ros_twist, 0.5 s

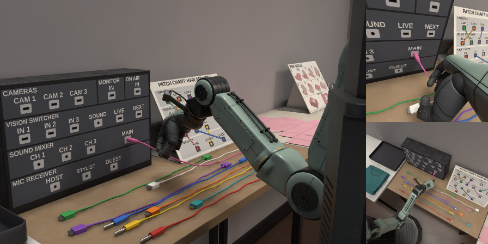R 417 469 872, -14 41 -90, 94 34 0, 14, tips 22 33 129, 23 79 131, 8 53 89, -13 48 80. Base. Camera -597 243 1205, 96 15 -22, 16 -99 0

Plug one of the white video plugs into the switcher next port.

twist: {linear: {x: -0.015, y: -0.012, z: -0.030}, angular: {x: 0.03, y: -0.01, z: 0.70}}
gripper: {position: 0.013}
thumb: {thumb_x: 0.000, thumb_y: 0.000, thumb_z: 0.000}
index: {index_x: 0.000, index_y: 0.000, index_z: 0.000}
middle: {middle_x: 0.000, middle_y: 0.000, middle_z: 0.000}
ring: {ring_x: 0.000, ring_y: 0.000, ring_z: 0.000}
cmd_vel: {linear: {x: 0.000, y: 0.000}, angular: {z: 0.000}}
